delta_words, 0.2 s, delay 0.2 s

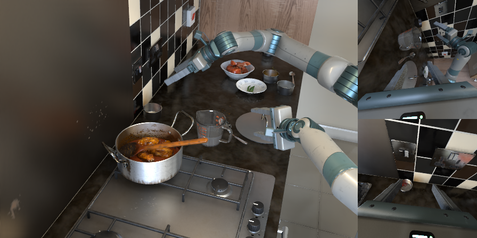R -7 713 1385, -73 64 24, 31 0 95, 103. L 280 733 1093, -35 43 83, -17 -90 39, 70. Camera 881, 1 55 83, 100 -2 0

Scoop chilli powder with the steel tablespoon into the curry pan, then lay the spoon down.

done
